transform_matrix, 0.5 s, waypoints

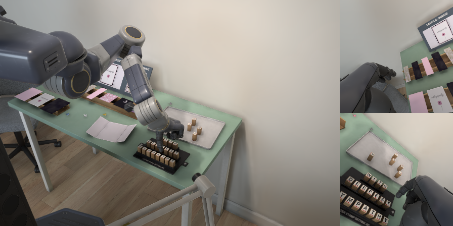R 257 -436 116, 0 -1 -100, 96 -28 0, 39, tips 15 10 124, 15 85 125, 7 43 74, -10 41 66, -22 39 60. L 455 329 321, 0 0 -100, -100 0 0, 96, tips 15 12 123, 21 -106 124, 4 -106 125, -13 -107 122, -28 -104 102. Base. Camera -504 -684 801, 78 25 -57, 30 -95 0
right matrix: 0.282 0.960 0.002 0.257 0.960 -0.282 -0.005 -0.436 -0.004 0.003 -1.000 0.116; gripper: 0.039; thumb: 0.015 0.010 0.124; index: 0.015 0.085 0.125; middle: 0.007 0.043 0.074; ring: -0.010 0.041 0.066; little: -0.022 0.039 0.060
left matrix: 0.000 -1.000 -0.002 0.455 -1.000 0.000 -0.001 0.329 0.001 0.002 -1.000 0.321; gripper: 0.096; thumb: 0.015 0.012 0.123; index: 0.021 -0.106 0.124; middle: 0.004 -0.106 0.125; ring: -0.013 -0.107 0.122; little: -0.028 -0.104 0.102
base: 0.000 0.000 0.000

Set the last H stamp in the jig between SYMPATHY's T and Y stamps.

right matrix: 0.273 0.962 0.001 0.259 0.962 -0.273 -0.004 -0.428 -0.003 0.002 -1.000 0.172; gripper: 0.046; thumb: 0.015 0.005 0.124; index: 0.015 0.088 0.125; middle: 0.007 0.044 0.073; little: -0.021 0.039 0.060
left matrix: 0.000 -1.000 -0.004 0.455 -1.000 0.000 -0.003 0.329 0.003 0.004 -1.000 0.321
